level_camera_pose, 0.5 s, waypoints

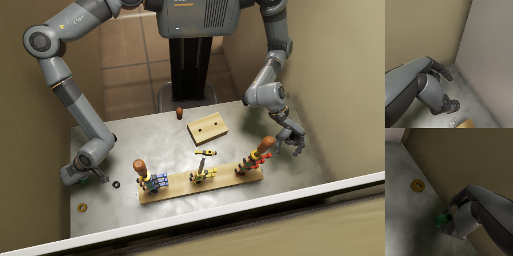R -390 912 187, -11 99 13, -87 -4 -49, 9, tips 17 26 123, 25 59 125, 6 44 74, -13 40 65. L 370 782 267, -9 73 -67, -99 -14 -2, 29, tips 17 -15 123, 26 -78 125, 6 -43 75, -13 -40 66. Camera 949, 4 91 41, 100 -4 0
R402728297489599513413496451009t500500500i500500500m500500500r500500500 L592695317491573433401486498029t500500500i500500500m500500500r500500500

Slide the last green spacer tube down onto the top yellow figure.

R405720297488598513415496448000t502517496i499485494m500500494r500500494 L592695317491574433401486498029
